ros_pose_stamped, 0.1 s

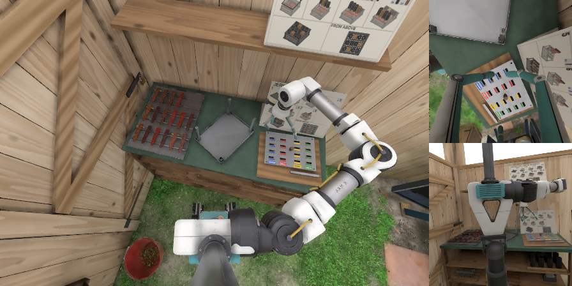R 541 -332 197, 3 -2 -100, 39 -92 3, 109, tips 0 -23 199, 19 11 200, -119 69 177. Base. Camera 42 -10 1084, 41 0 -91, -1 -100 0
pose: {position: {x: 0.5415, y: -0.3319, z: 0.1966}, orientation: {x: 0.980, y: 0.199, z: 0.013, w: 0.011}}
gripper: {position: 0.1086}
thumb: {thumb_x: 0.0000, thumb_y: -0.0226, thumb_z: 0.1995}
index: {index_x: 0.0189, index_y: 0.0111, index_z: 0.2000}
middle: {middle_x: -0.1191, middle_y: 0.0690, middle_z: 0.1771}
base: {forward: 0.0000, left: 0.0000, turn_left: 0.000}

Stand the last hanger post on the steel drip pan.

pose: {position: {x: 0.4986, y: -0.3818, z: 0.1791}, orientation: {x: 0.971, y: 0.237, z: 0.009, w: 0.009}}
gripper: {position: 0.1084}
thumb: {thumb_x: 0.0000, thumb_y: -0.0227, thumb_z: 0.1994}
index: {index_x: 0.0181, index_y: 0.0107, index_z: 0.2003}
middle: {middle_x: -0.1193, middle_y: 0.0691, middle_z: 0.1769}
base: {forward: 0.0001, left: 0.0002, turn_left: 0.000}
